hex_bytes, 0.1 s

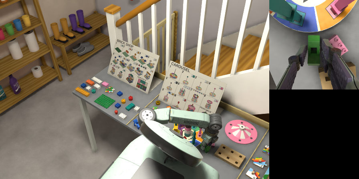R 333 1402 1015, -8 99 11, 79 0 61, 32. Base. Camera 1448, -4 67 74, 100 6 0

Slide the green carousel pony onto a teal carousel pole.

800800808800800800BCA800800800
